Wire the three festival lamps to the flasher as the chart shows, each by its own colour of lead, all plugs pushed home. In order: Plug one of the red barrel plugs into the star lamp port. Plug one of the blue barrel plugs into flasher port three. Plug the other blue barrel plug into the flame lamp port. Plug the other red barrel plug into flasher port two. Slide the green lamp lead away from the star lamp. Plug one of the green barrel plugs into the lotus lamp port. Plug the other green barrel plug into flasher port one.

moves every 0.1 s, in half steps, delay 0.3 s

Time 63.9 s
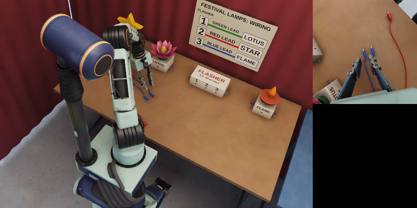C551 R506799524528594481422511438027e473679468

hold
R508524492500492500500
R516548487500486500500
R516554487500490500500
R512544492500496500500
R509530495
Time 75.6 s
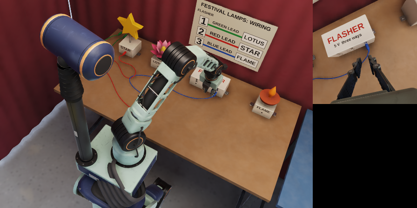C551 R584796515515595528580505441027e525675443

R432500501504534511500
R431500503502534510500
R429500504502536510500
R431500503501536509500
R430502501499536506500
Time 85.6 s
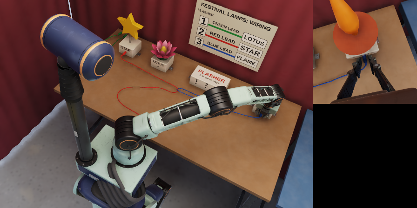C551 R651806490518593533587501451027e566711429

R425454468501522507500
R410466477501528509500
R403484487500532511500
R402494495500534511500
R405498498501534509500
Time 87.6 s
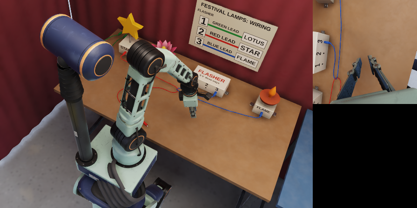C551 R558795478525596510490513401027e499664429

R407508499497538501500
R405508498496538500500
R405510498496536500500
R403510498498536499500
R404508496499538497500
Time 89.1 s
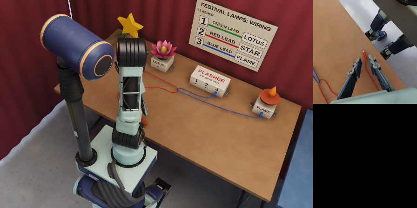C551 R498799476529594481422512438027e487664435

R514554488500486500500
R512544492e499510539
R509532493e487508529
R506520496e486504518
R504508500e491502507
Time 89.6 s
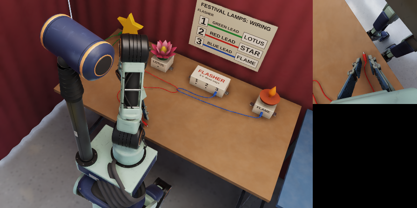C551 R501808474530594484428512432027e489665442

R504508500500498500473e498502506
hold
R503508499501500498500
hold
R504504502
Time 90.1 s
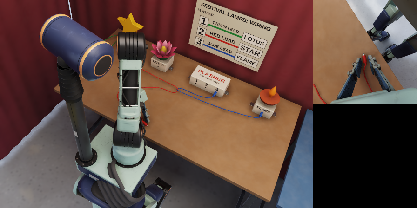C551 R501811474530594484428511431026e487666446

hold
R509492504500494500500
R521470511497484503500
R532454516496474505500
R543454521499468506500
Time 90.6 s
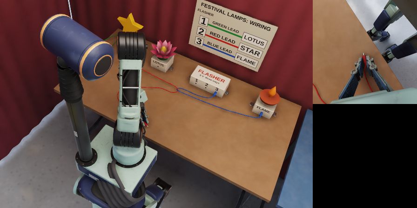C551 R502811474530594484428511431011e487666446

R548462525501464507500
R551472528501462507500
R551482528504462506500
R554490527507464505500
R554494527508464506500
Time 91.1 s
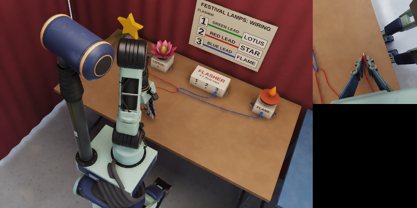C551 R512800479528596491450507414011e488663434

R553498529509462504500
R553502529510462502500
R555502530510462502500
R555502528508462501500
R557502529505462498500
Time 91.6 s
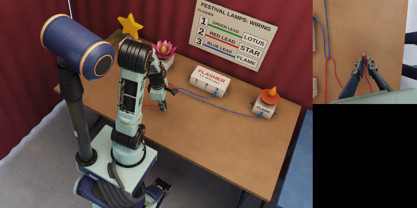C551 R527799487522597507482511402011e491663430

R557502529504462495500
R557502529504462495500
R557502529503462493500
R557502529501462492500
R556502531499462491500
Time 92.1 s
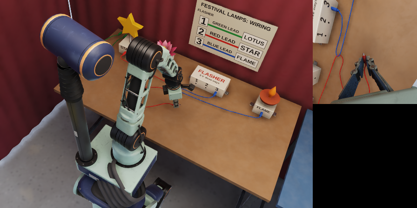C551 R542799496517597519517517403011e498664434

R557502529498464490500
R557504529498462490500
R556504531498462490500
R557506535498464490500
R556508541496464489500
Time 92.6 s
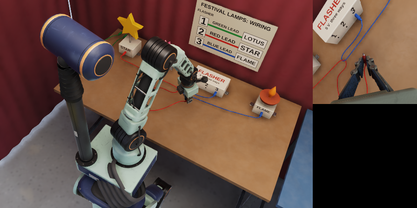C551 R558800504515596525551514415011e510668439

R553514544496464489500
R550518552497466488500
R543520551498470490500
R532518546497476492500
R520514530498486495500
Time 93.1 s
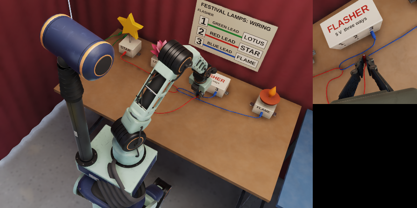C551 R573803515514595527578506438011e524675444

R507506514
hold
R499498497503500499500
hold
R500500500
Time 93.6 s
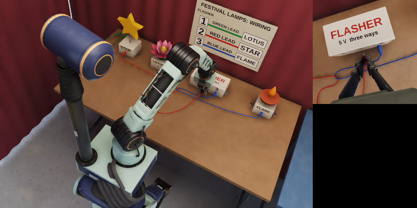C551 R579807524515595527587500451011e531682451

hold
R502500505497500501500
R505498509494500504500
R506498511491500505500
R507498509
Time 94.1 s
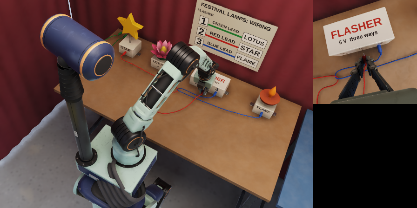C551 R579806524515595528587501451011e531681450

R505498509
R505500509
R507500509
R506500511
R507500514
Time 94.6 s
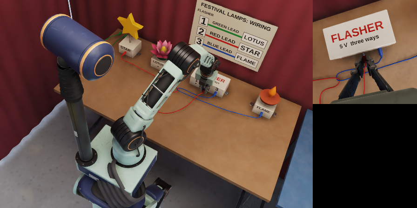C551 R580806527513596524587501451011e533684453

R510500517
R510500517
R510500517
R512500518
R510500517
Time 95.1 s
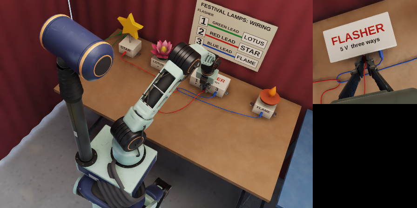C551 R581806528512597522587501451011e534685455

R505500509
R501500503
R498500499
R497500497503500499500
R498498495
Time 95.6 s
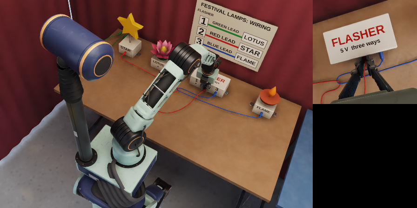C551 R582806529512597522587501451011e534686455

hold
R497498497
hold
hold
R498498495500500500515
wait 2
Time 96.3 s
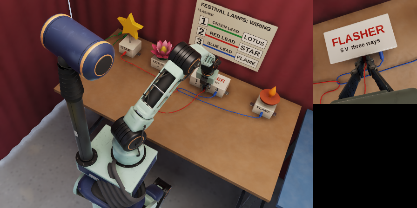C551 R582806529513596524587501451011e533685454

hold
hold
hold
R492488494e498492488
R479466482498498499500
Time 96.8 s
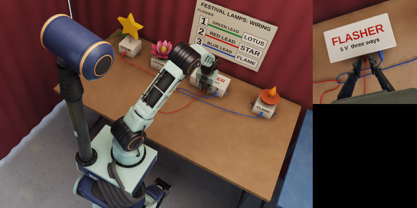C551 R582806528513596524587501451027e533684454

R457450477500494500500
R432448486500490500500
R413462504500486500511
R403478524500482500500
R401492534498480499500
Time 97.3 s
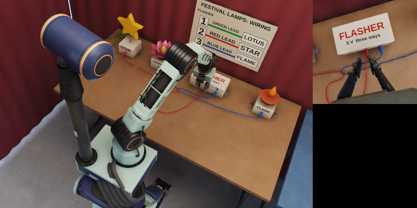C551 R575798525513596525589500454027e529679449

R404498537499480497500
R403500539501478498500
R402500541500478500500
R402500541500480500500
R405498540503480499500
